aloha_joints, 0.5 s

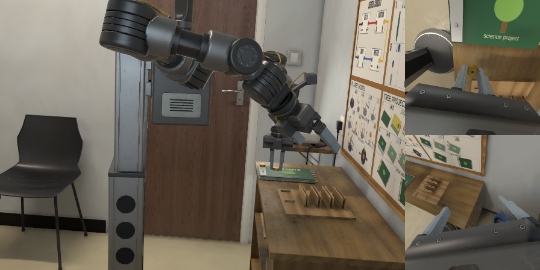R joints 63 124 -72 133 -28 11 -94, 343 -524 315, 71 25 -66, 38 -92 6, 110. L joints 89 15 -111 111 -70 -9 76, 432 114 74, 0 0 -100, 95 -32 0, 23. Torso joints 774. Base. Camera -36 -1546 544, 11 97 -21, 99 -10 5
[1.548, 0.269, -1.937, 1.940, -1.228, -0.149, 1.318, 0.21, 1.102, 2.161, -1.250, 2.314, -0.487, 0.184, -1.640, 1.00, 0.774, 0.000, 0.000, 0.000]

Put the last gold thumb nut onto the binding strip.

[1.547, 0.450, -1.986, 2.051, -1.199, -0.206, 2.288, 0.00, 1.101, 2.163, -1.236, 2.314, -0.495, 0.189, -1.632, 1.00, 0.771, 0.000, 0.000, 0.000]
